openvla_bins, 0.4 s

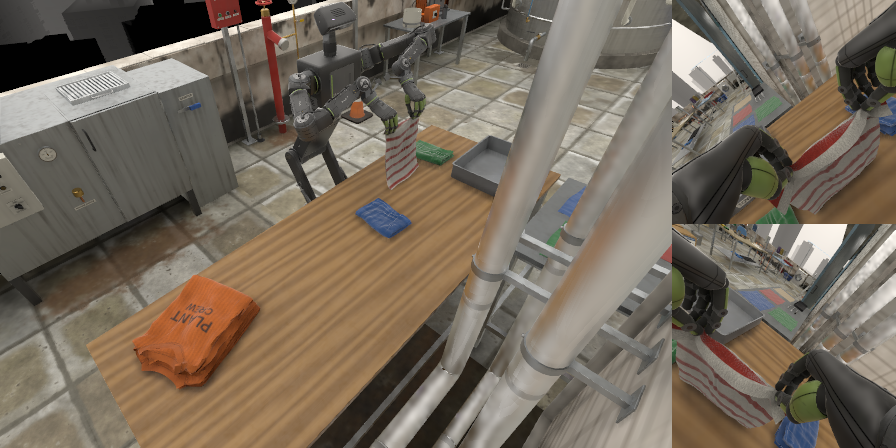R 236 -413 1620, 20 72 67, 79 28 -54, 0, tips 16 45 122, 21 59 126, 4 56 124, -13 52 121, -27 54 109. L 350 -498 1702, 4 83 55, -58 -43 69, 0, tips 16 -45 122, 20 -59 125, 3 -56 124, -12 -53 122, -28 -55 109. Base. Camera 1113, -4 -73 -68

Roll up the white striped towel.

104 93 127 128 129 128 0 128 128 128 128 128 128 128 128 128 128 128 128 128 128 128 104 93 128 128 128 128 0 128 128 128 128 128 128 128 128 128 128 128 128 128 128 128 128 128 128
